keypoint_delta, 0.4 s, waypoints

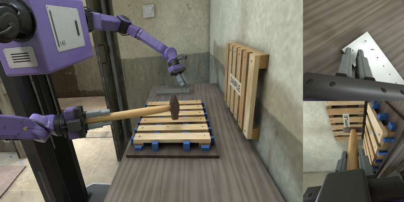R -171 263 563, 98 2 21, 1 99 -16, 25. L 162 347 1122, 33 83 -44, -80 0 -60, 13. Base. Camera 1193, -4 36 93, 100 10 0

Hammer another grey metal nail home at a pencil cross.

R500502500501518496501469504 L502511495498502504498502504 B500500500
